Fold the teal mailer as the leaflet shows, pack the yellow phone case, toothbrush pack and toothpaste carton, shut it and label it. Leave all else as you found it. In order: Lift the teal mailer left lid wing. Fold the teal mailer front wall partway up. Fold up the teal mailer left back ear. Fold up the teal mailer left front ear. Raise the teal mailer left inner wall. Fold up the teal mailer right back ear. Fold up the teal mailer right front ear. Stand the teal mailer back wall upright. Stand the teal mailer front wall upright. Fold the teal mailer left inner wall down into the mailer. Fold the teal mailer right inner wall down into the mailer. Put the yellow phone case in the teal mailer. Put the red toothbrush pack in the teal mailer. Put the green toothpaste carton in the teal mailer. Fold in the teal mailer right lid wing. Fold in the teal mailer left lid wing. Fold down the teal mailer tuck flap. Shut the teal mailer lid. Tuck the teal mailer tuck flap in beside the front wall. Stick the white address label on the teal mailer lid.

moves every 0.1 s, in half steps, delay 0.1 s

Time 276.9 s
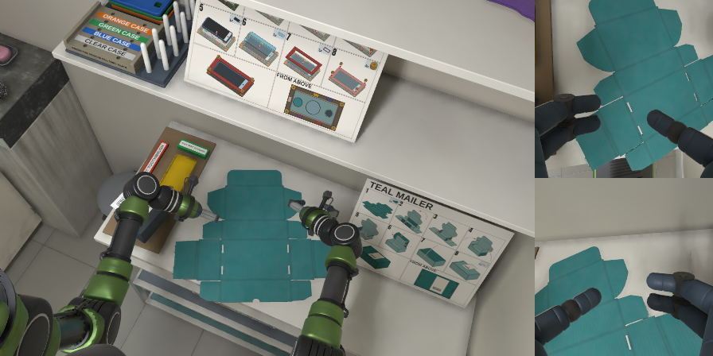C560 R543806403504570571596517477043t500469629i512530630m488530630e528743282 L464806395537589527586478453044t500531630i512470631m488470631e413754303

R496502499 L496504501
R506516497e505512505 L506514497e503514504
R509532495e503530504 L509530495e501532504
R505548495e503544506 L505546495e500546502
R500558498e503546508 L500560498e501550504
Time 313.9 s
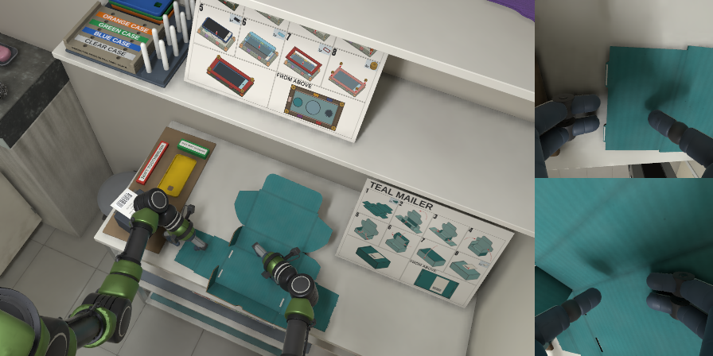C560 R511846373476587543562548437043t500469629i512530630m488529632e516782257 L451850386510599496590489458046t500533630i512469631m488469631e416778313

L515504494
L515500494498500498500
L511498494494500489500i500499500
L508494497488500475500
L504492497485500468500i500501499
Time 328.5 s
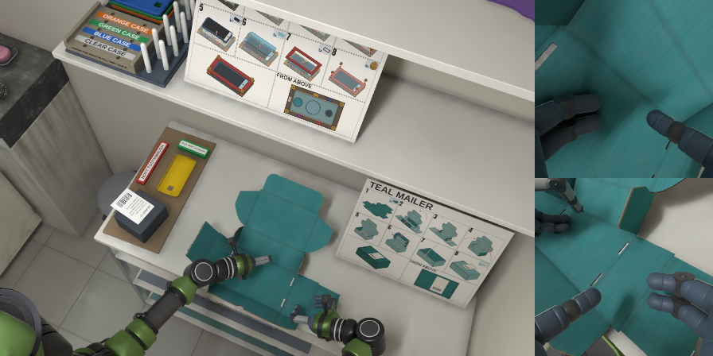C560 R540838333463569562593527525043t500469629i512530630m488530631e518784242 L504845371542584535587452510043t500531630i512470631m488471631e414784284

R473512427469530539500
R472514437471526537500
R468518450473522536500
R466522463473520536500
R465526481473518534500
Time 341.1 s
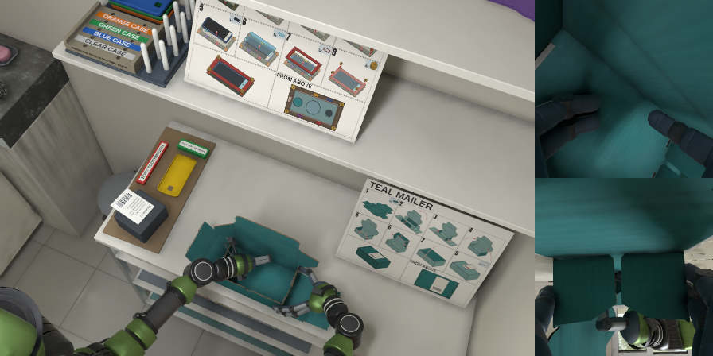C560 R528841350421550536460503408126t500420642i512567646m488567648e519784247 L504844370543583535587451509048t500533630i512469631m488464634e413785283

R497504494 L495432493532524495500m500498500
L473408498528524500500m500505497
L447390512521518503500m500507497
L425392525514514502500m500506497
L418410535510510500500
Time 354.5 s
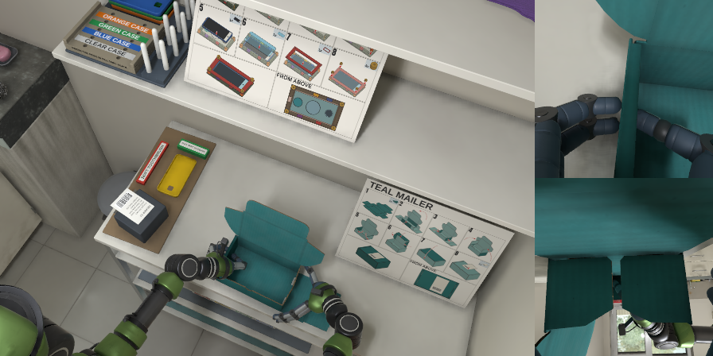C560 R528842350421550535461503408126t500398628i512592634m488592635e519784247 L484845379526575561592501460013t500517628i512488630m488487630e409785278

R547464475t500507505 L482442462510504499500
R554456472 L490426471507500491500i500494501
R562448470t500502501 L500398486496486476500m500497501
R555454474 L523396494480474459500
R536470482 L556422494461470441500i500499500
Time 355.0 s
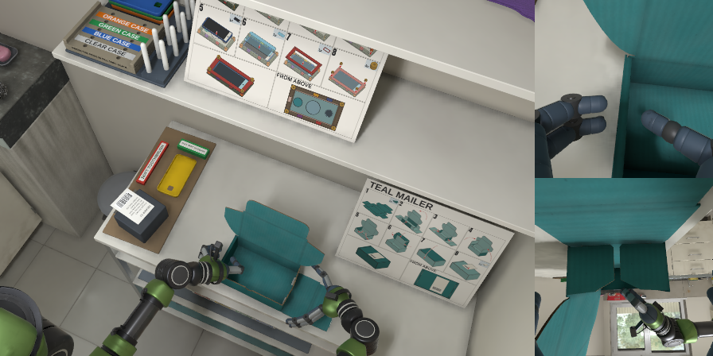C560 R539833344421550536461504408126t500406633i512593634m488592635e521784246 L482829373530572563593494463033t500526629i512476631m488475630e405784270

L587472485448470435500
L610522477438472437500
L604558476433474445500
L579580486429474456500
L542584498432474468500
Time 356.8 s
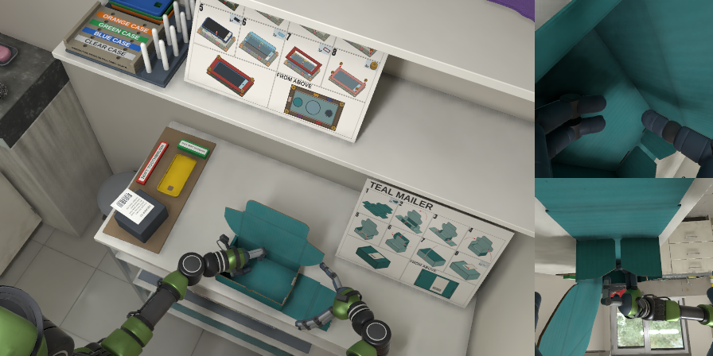C560 R542830343421550535461503408126t500406633i512593634m488592635e521784246 L504842370558579522574438528033t500526629i512475631m488475631e413784284

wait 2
Rt500503502i500497502m500499502
Rt500509506i500491506m500493506
Rt500515510i500485510m500486510
Rt500516510i500484510m500484510
Rt500511507m500488507
hold
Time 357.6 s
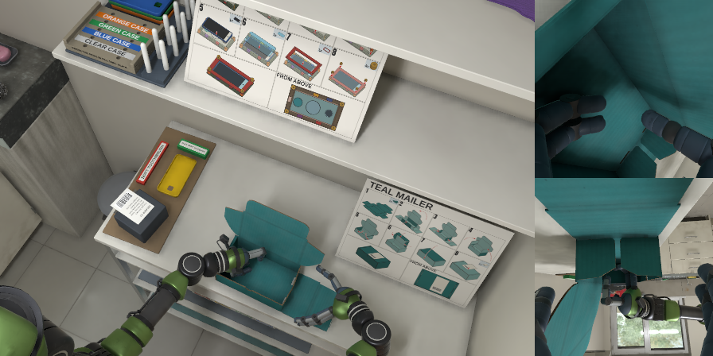C560 R542830343421550535461503408126t500421643i512578644m488579644e521784246 L504842370558579522574438528033t500526629i512475631m488475631e413784284

Ri500497502
Ri500499501
R500500498500498498500t500505500i500494500m500495500
R507504495502488488500t500513500i500487500m500488500 L502504500
R515508492506472473500t500512500i500488500m500488500 L504510501500502500500
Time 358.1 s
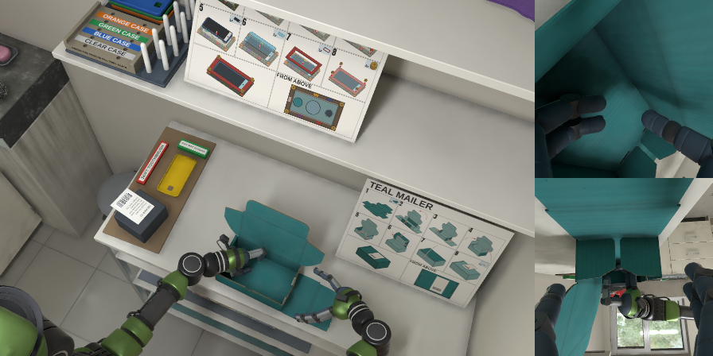C560 R543831342421552534463504407121t500430646i512568647m488569647e521783246 L504842370558579522574438528033t500526629i512475631m488475631e413784284

R525512490510454458500t500512500i500488500m500489500 L504514501
R531516489514440447500t500512500i500488500m500489500 L504514501
R535518489517432441500t500512500i500488500m500489500 L502514500498502500500
R535520489521428440500t500512500i500488500m500489500 L502514500
R535522489524424442500t500512496i500488495m500489498 L502512500
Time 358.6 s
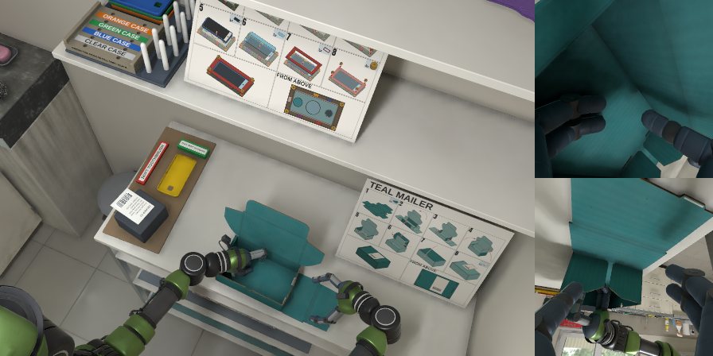C560 R549835340436576511508521403084t500449646i512549647m488551647e528781254 L505845371558579521574439527033t500526629i512475630m488476631e414784286

R533526489526422444500t500512492i500488491m500488494 L502516500
R533530489528422445500t500513486i500487485m500488489 L504520499
R531534489528422445500t500509492i500495496m500492494 L504522501502500498500
R527536492526424447500t500510498i500494499m500492498 L504522501m500498501
R521538495523428452500t500502495i500498496m500496493 Li500497503m500497502
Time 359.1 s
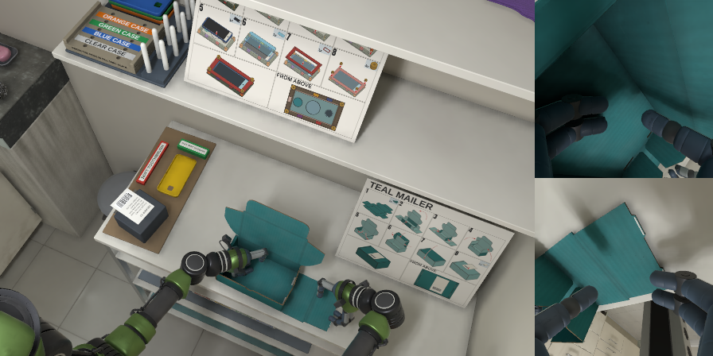C560 R557842337470595501568522430050t500467634i512534637m488535638e531779259 L505845371556580521575440528031t500526629i512477629m488478629e415784287

R514532498520440461500m500498493 L504520499i500496503
R508526499516452471500m500500493 Lm500495503
R504516501509470482500t500504498i500498499m500498500 Li500495503
Rt500499500i500500499m500500499 Lm500495503
Rt500499500 Lm500494504
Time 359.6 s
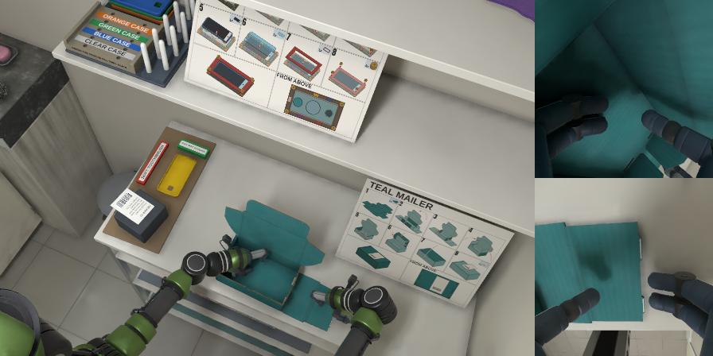C560 R559847336489599505590512458044t500469629i512530631m488531632e529780259 L505845371555581521576441528031t500526629i512477630m488477629e415784287

Li500494504
Ri500501500 Lm500494504
hold
Lm500494503
hold
R503502504 Li500495502
R503504506
hold
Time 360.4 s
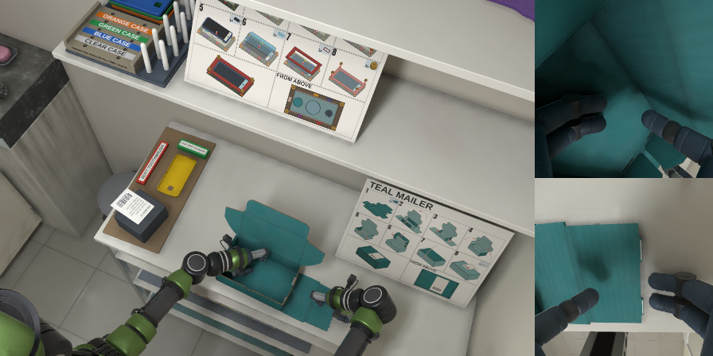C560 R559847336490599505590512458047t500467629i512531630m488532631e529780259 L505845371555581521576441528033t500526629i512476631m488476631e415784287

hold
R500500502
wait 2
R497514505
R493524505500502500500
R489522508 Li500495501
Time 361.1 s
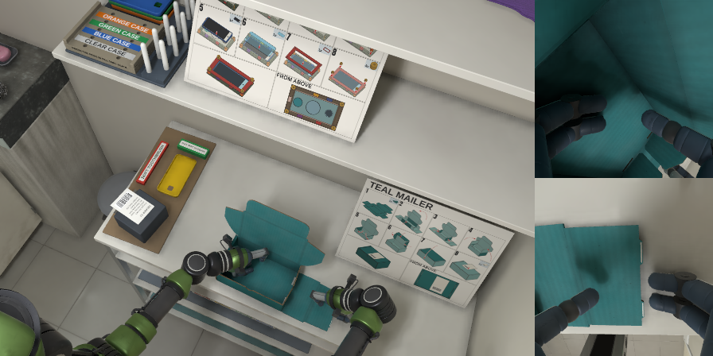C560 R559849337490599505590512458047t500467629i512531630m488532631e530780260 L505845371555581521576441528033t500526629i512475631m488476631e415784287

R487514508
R485506508
R487502508
R491496507504500512500
R495492505510500523500m500499500
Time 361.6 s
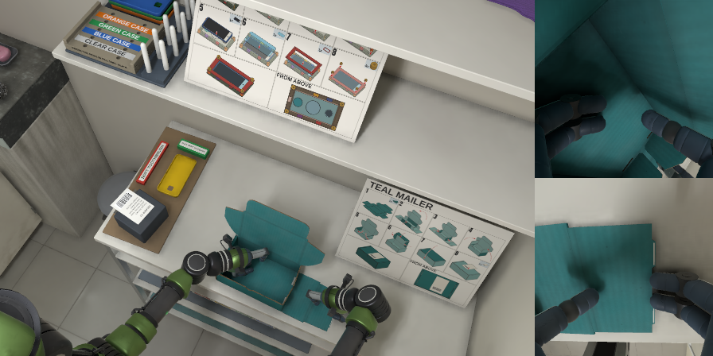C560 R557850338489599506589513457049t500467629i512534631m488534631e529780260 L505845371555581521576441528033t500526629i512475631m488475631e415784287

R497492505515500532500m500497500
R498490502518500536500i500496499 Lm500495502
R498484502515500532500m500495499
R497478505512500525500i500494499
R495472505509500521500m500493499 Li500496502
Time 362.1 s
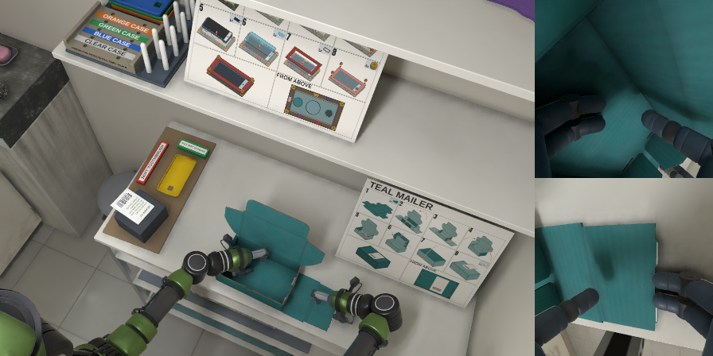C560 R557847338468593516584536459051t500467629i512535631m488535631e534778261 L505845371555581521576441528034t500526629i512475631m488475631e415784287

R493470505509500519500i500493499 Lm500496502
R489468508509500519500i500492499m500492499
R483468511509500519500i500491498m500491498
R477466511509500517500m500491498
R475470512506500515500i500491498m500490498 Lm500497503
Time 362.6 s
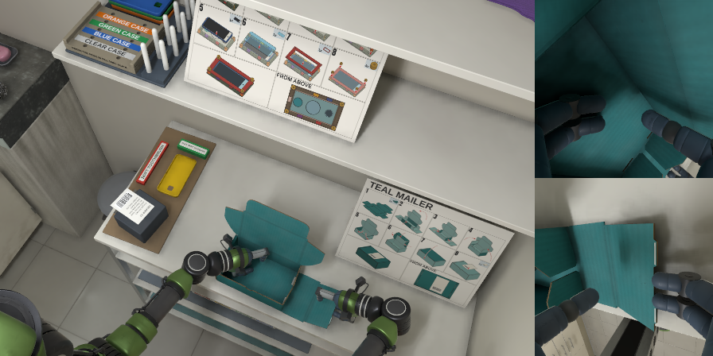C560 R556839339457588521579548462049t500467629i512533630m488534630e535778260 L505845371555581521576441528034t500526629i512475631m488475631e415784287

R477482511i500491499
Ri500493500m500493500 Li500497503
Ri500496501m500496501
R491506505i500499502m500499502
Ri500501503m500501503 Li500496502
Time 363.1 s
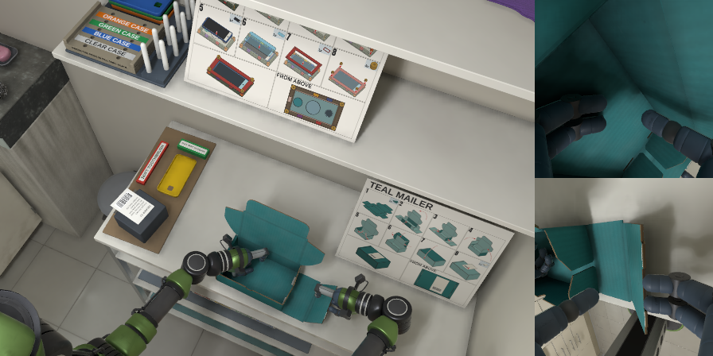C560 R553836340454586523577552462041t500467629i512525628m488525628e535778260 L505845371555581521576441528033t500526629i512476631m488476631e415784287

Ri500503504m500502504
R491504505503498506500i500504504m500504504 Lm500496502
R487500508506498513500i500505504m500504504
R485496510509498519500i500505504m500505504
R483496511510498523500i500505504m500504504 Li500496501
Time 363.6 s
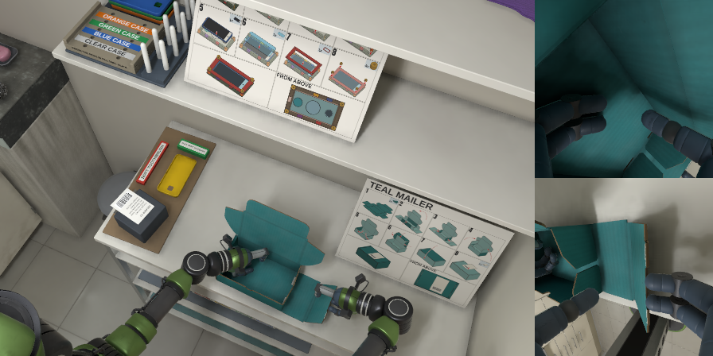C560 R553834340449583525575556464045t500467629i512529630m488529630e536778261 L505845371555581521576441528033t500526629i512476631m488476631e415784287

R483496511510498525500m500504503
R483496511510498525500i500504503m500504503
R485500510509500521500i500505503
R489504508m500505503
hold
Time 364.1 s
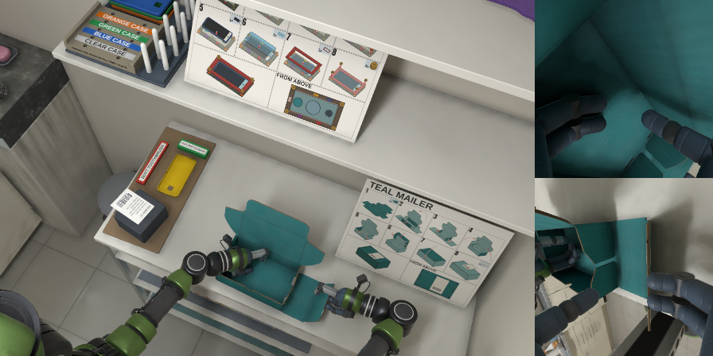C560 R551832341439573529566568469045t500467629i512530630m488530630e538777262 L505845371555581521576441528033t500526629i512476631m488476631e415784287

Ri500506503 Lm500495502
Rm500505503
Ri500506503
Rm500505503
R499506504498498498500i500506503m500505503 Li500495502
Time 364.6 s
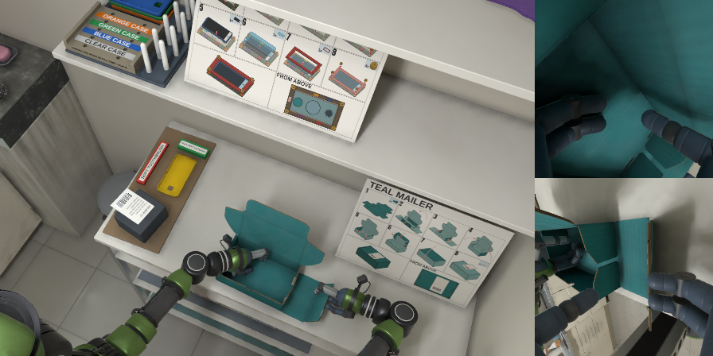C560 R551831341438573530566568469046t500467629i512531631m488531631e538777262 L505845371555581521576441528033t500526629i512476631m488476631e415784287

R505502503495498491500m500505503
R516508498488498475500m500505502
R525520494484498464500
R533540489479498457500i500501500m500501500
R534556487479500455500i500497498m500497498
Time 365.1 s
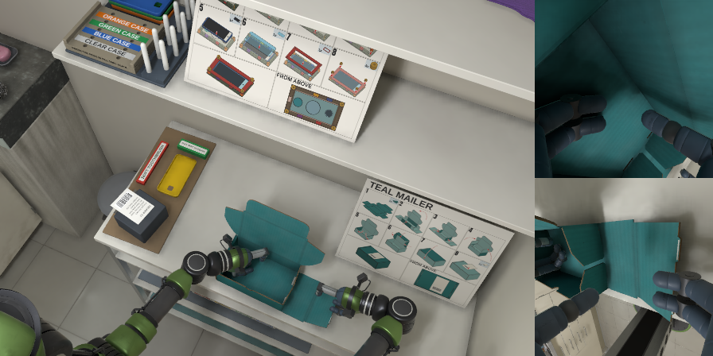C560 R555835340452585522577552464052t500467629i512536633m488536633e536778261 L505845371555581521576441528033t500526629i512475631m488475631e415784287

R527572490482500460500i500496498m500496498
R517576493485500468500i500496498m500496498
R508556497491500479500
R504530499
hold
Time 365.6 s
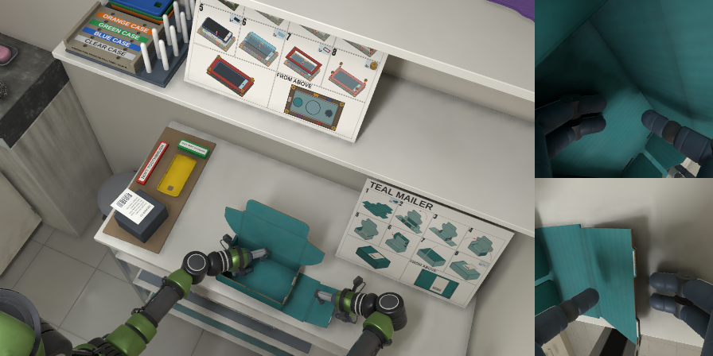C560 R559847338472595513586531460047t500467629i512532631m488532631e534778261 L505845371555581521576441528033t500526629i512475631m488475631e415784287

hold
hold
R489500508501500504500
R479500511503502508500
R470500515503502510500
R468498515506502513500
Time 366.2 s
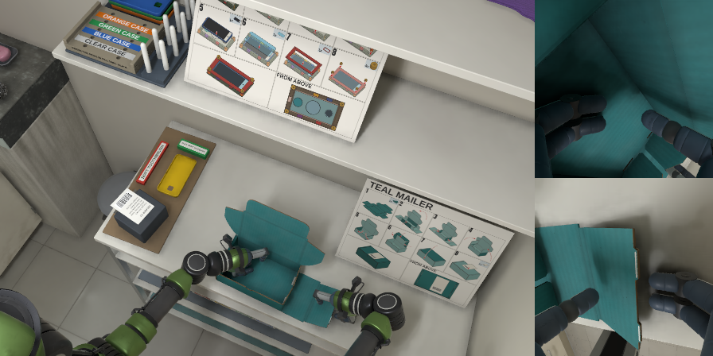C560 R557847338470594514585533460047t500467629i512532631m488532631e534778261 L505845371555581521576441528033t500526629i512475631m488475631e415784287

R472480514509502519500
R478460513514500526500
R481442511520500525500
R481432509525498518500
R473428510527500504500
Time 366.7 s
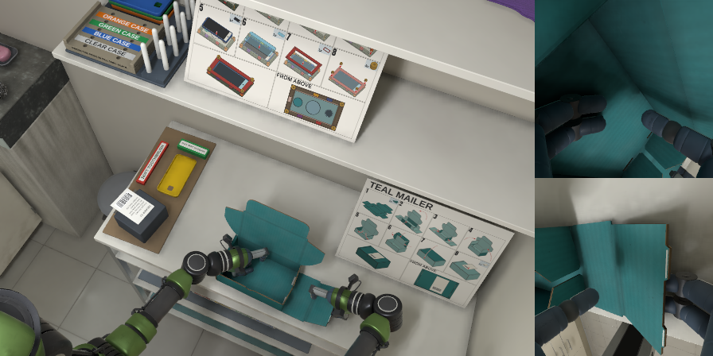C560 R551840341457587523579549463047t500467629i512532631m488532631e533779260 L505845371555581521576441528033t500526629i512475631m488475631e415784287

R464428514525500492500
R452432519520502483500 Lm500496502
R445438524515502478500
R436448530511502476500
R430456533511504478500i500498499
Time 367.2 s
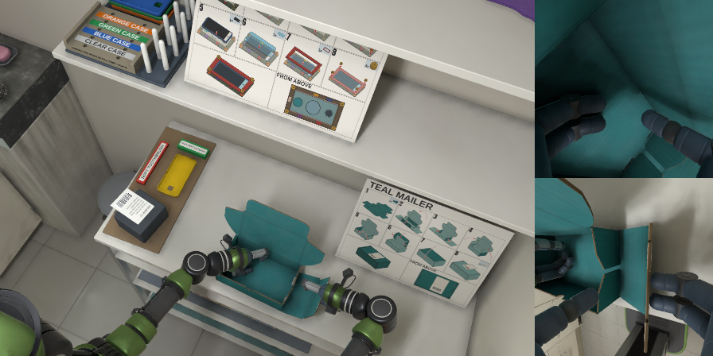C560 R542825345464586537583547471048t500467629i512532631m488532631e523783251 L505845371555581521576441528033t500526629i512475631m488475631e415784287

R426468535511504480500 Li500496502
R424476536512502484500
R423486538514502488500
R421494538515500492500i500500501
R423508538517500493500m500499500
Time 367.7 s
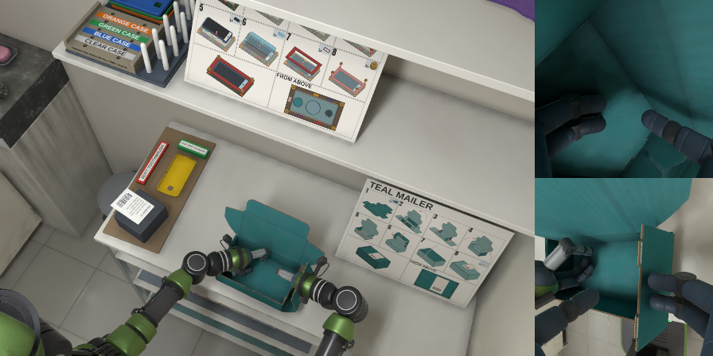C560 R527819352477586545588538472047t500467629i512531630m488532630e516784246 L505845371555581521576441528033t500526629i512475631m488476631e415784287

R432512532518498495500
R474490512519496503500m500499500
R521458489518492513500
R567446472519490519500
R594452464519488517500m500499501
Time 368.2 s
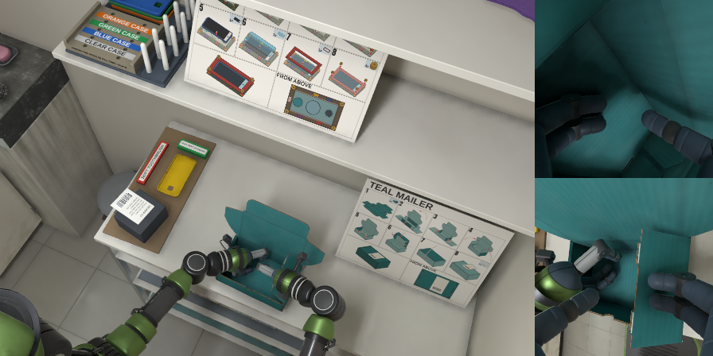C560 R520816355474580555588542480047t500467629i512531631m488532630e515784243 L505845371555581521576441528033t500526629i512476631m488476631e415784287

R607470460516490514500
R611484459513492508500
R611508461
R610528467504498499500m500500499 Li500495502
R606550478501502496500
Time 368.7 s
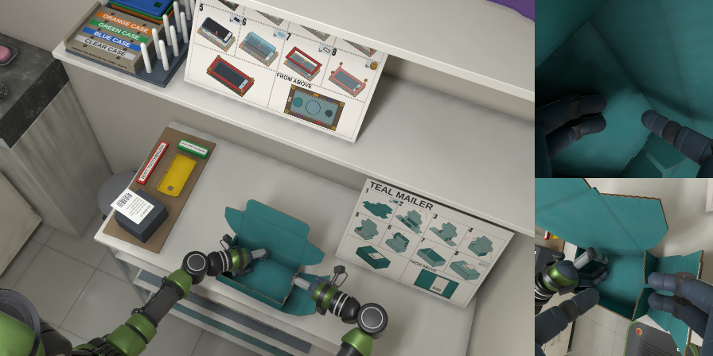C560 R542811346465571561586551491047t500467629i512531631m488531631e521783247 L505845371555581521576441528033t500526629i512476631m488476631e415784287

R599562489501502494500
R587566501501504492500
R572562507
R546544509
R523524507497502496500
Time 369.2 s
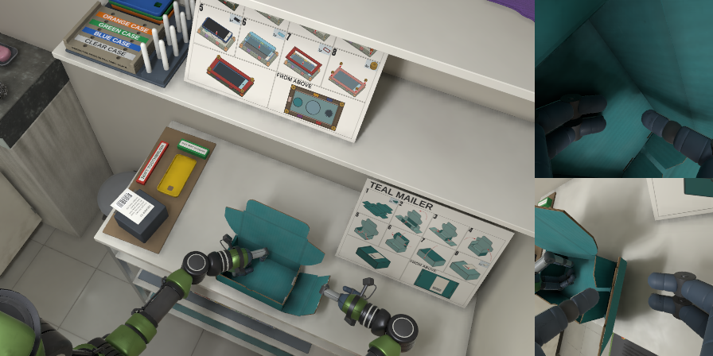C560 R561823345468571563587548490047t500467629i512531631m488531630e531781252 L505845371555581521576441528033t500526629i512476631m488476631e415784287

hold
hold
hold
R495524505500500500500 Lm500495503
R487544510
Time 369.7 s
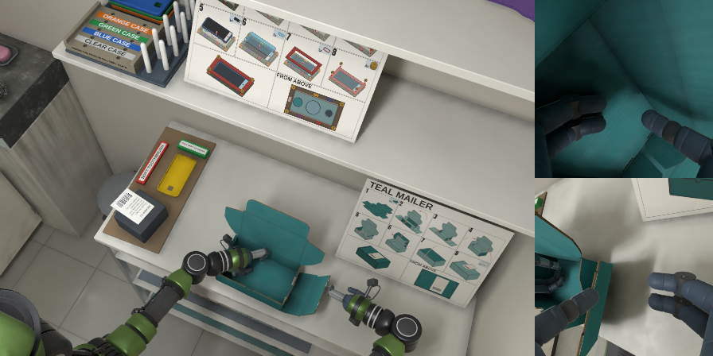C560 R563825345470572562588547489047t500467629i512531631m488531630e531781253 L505845371555581521576441528033t500526629i512475631m488476631e415784287

R470544519505496503500
R454524527509494505500
R438502534511492506500 Lm500495502
R431490539511492508500
R425488542512492510500
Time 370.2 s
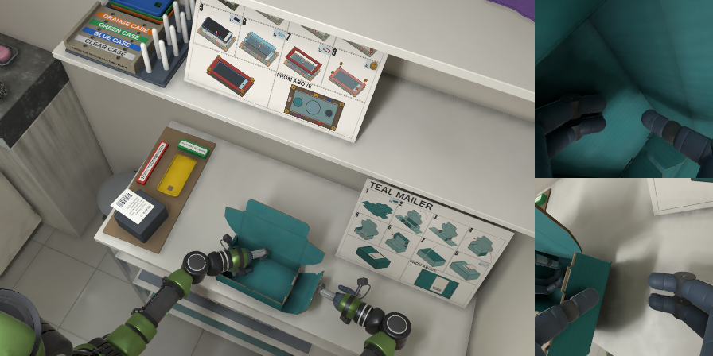C560 R554830349465568565587550494046t500467629i512531631m488531630e529781254 L505845371555581521576441528033t500526629i512475631m488475631e415784287

R423494542510492511500
R423506540505492509500
R425516538503494508500
R430526529500502498500t500500501
R434536516496510486500
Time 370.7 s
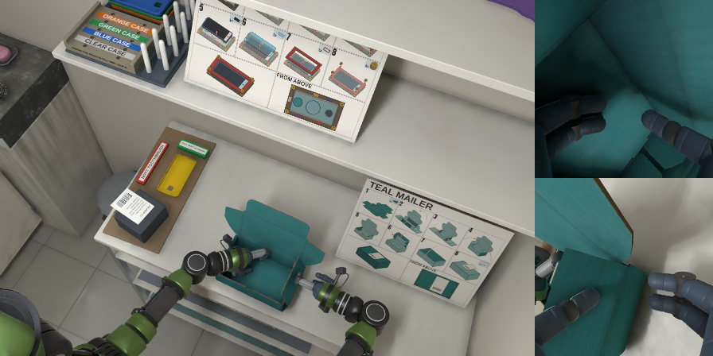C560 R538830358458562566583555502046t500467629i512531631m488531630e526781255 L505845371555581521576441528033t500526629i512475631m488475631e415784287

R443540500492518475500
R454538487490520471500
R472526486492516477500
Rt500499500
hold
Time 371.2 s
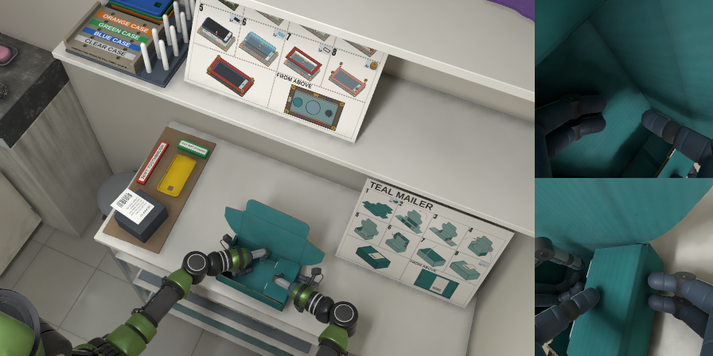C560 R528837357475571566590541490046t500467630i512531631m488531630e517784245 L505845371555581521576441528033t500526629i512475631m488475631e415784287

hold
hold
R501512506494510489500i500495499m500495500
R501520508489518477500
R503526510487524470500i500495500
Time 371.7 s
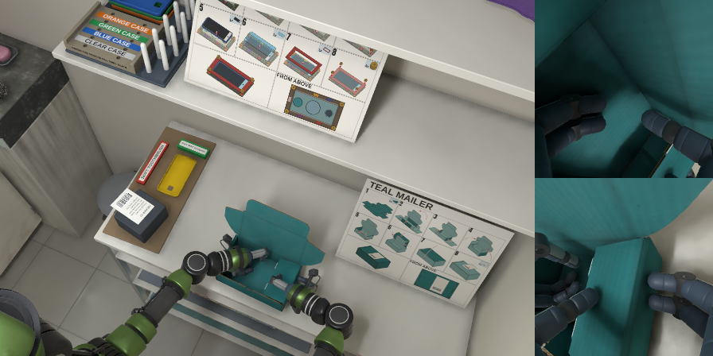C560 R528838357481573566592537485046t500466630i512529631m488529630e516784244 L505845371555581521576441528033t500526629i512475631m488475631e415784287

R505528507487526466500t500505499i500498500m500498500
R505526507489526467500
R507524505491524469500t500506498i500499499m500499499
R509520505496518474500t500504499i500497499m500498499
R509516503499514480500m500497499
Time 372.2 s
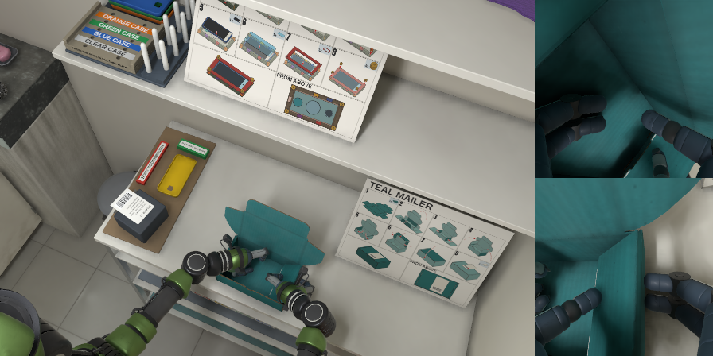C560 R530843358510579560593514466038t500471628i512526630m488526630e513784239 L505845371555581521576441528033t500526629i512475631m488475631e415784287

R509512503502510486500t500503500i500497500m500497500
R508510501504506489500 Lm500495503
R509510503507504491500t500503500i500498500m500498500
R507510503509504491500t500503500i500497500m500497500
R507510503505504493500t500504499i500497499
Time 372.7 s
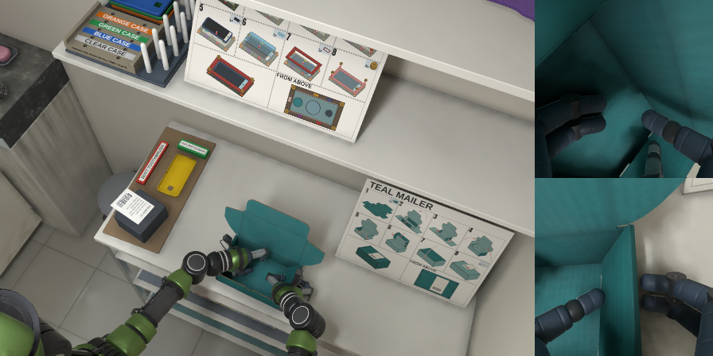C560 R532845358522576561592505461031t500474628i512523630m488523629e512785237 L505845371555581521576441528033t500526629i512476631m488476631e415784287

Rt500504499i500497500m500497500
R502506502500502498500t500505498i500496499m500496499
R502504502t500505498i500496499m500496499
Rt500506498i500496499m500496499
Rt500506498i500496499m500496499
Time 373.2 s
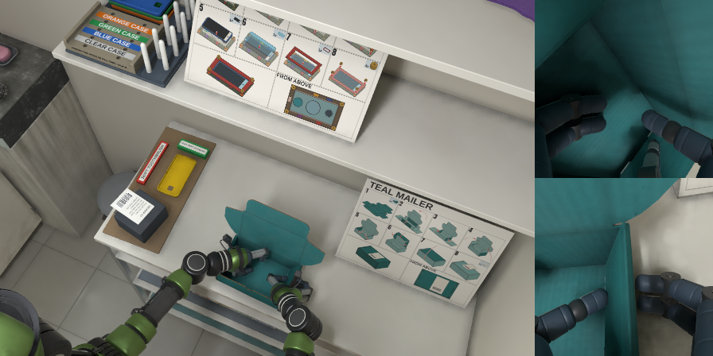C560 R532846358525575562591503459023t500478627i512518629m488518629e512785236 L505845371555581521576441528033t500526629i512476631m488476631e415784287

R500502502t500507498 L502502502500500500500
Rt500507498i500496499m500496499
Rt500507497i500495499m500496499 Lm500495502
Rt500508497m500495499
Rt500508497i500494499m500494499 Lm500498500
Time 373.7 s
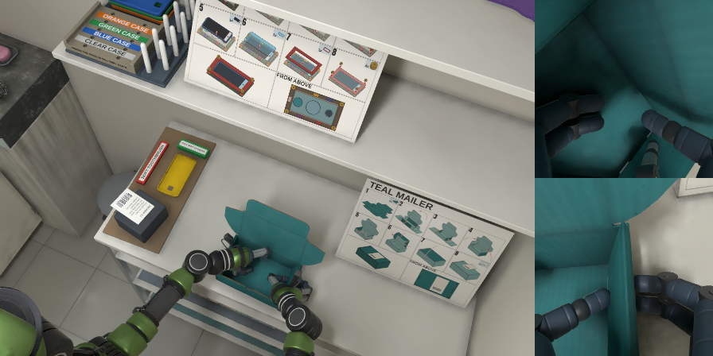C560 R532846358525575561591503459019t500480627i512516629m488516629e512785236 L506845372554582520576442529035t500526629i512473632m488473632e415784287

R502500500t500509496i500494498m500494498 L497510496503502493500i500499500
R504502497502500500500t500509496i500493498m500493498 L497520494504502489500m500499500
R504500497t500510495i500492497m500492497 L497526494504502489500m500499500
R504498497502500498500t500511495 Li500499500m500499500
hold
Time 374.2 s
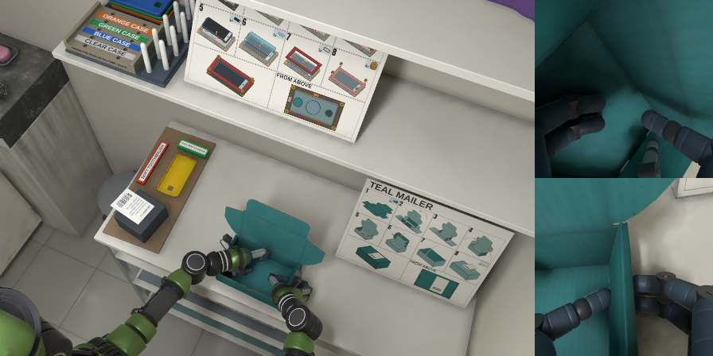C560 R532846358526575562591503459016t500481628i512515629m488515629e512784236 L505845371557579521574439527032t500526629i512476630m488476630e415784287

R502496500t500512494i500491496m500491496
R502496500500502500500
Rt500513492i500490495m500490495 Li500495503m500495503
R502496500 Li500494503m500494503
Rt500514492i500489495m500490495 Lm500494504
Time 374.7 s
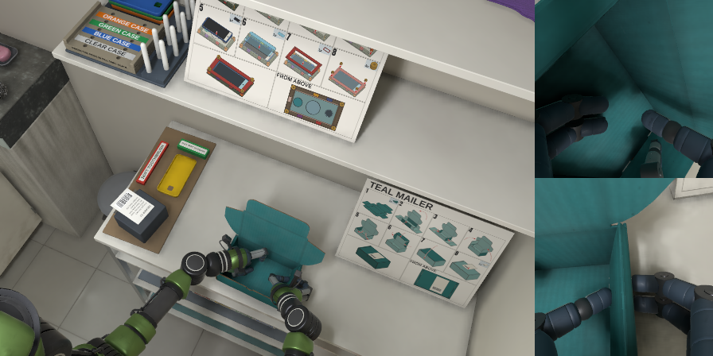C560 R533846358527575561591502458014t500482628i512514630m488514629e511785236 L505845371556580521575440528031t500526629i512477629m488478629e415784287

Lm500493504
Rt500515491i500489494m500489494 Li500493504m500493504
Lm500493504
Rt500516490i500488493m500488493 Lm500493504
Lm500493504
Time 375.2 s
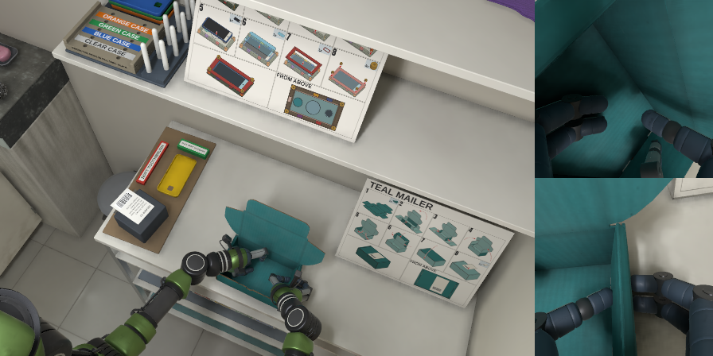C560 R533846358527574561591502458013t500483628i512513630m488513629e511785236 L505845371556580521575440528032t500526629i512476631m488476630e415784287

Rt500516490i500487493m500487493 Li500493503
Lm500493503
hold
Lm500493503
hold
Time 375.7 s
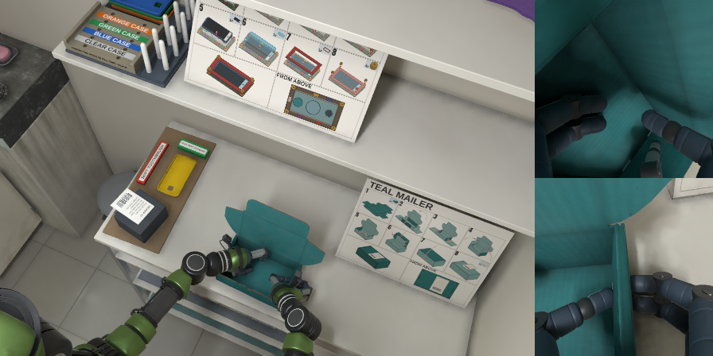C560 R533846358527574561591501458011t500484627i512513630m488513629e511785236 L505845371556580521575440528032t500526629i512476631m488476631e415784287

R500498500t500509494i500492496m500492496
R498504500t500501500i500499500m500499500 Li500493503
R498508502502496502500t500499500i500501500m500501500
R496508503503496504500t500498500i500503500m500503500 Lm500492503
R496508503503496506500t500498499
R495508505503494506500 Li500493502
